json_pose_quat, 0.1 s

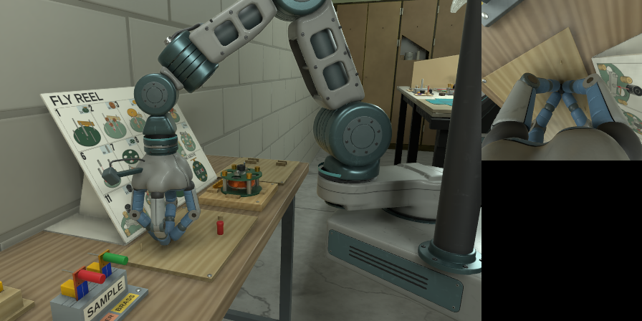R 336 428 16, 0 0 -100, 76 -65 0, 13, tips 0 -17 154, 15 0 154, 0 14 154, -15 0 153. Base. Camera -233 713 317, 75 -62 -25, -64 -77 -1
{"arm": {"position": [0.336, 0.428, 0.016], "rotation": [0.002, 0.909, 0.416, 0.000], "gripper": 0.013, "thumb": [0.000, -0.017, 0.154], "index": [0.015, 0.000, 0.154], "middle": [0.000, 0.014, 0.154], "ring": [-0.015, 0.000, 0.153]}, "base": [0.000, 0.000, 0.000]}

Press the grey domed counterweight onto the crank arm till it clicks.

{"arm": {"rotation": [0.002, 0.909, 0.417, 0.001], "gripper": 0.000, "thumb": [0.000, -0.015, 0.154], "index": [0.010, 0.000, 0.152], "middle": [0.000, 0.010, 0.152], "ring": [-0.011, 0.000, 0.151]}}
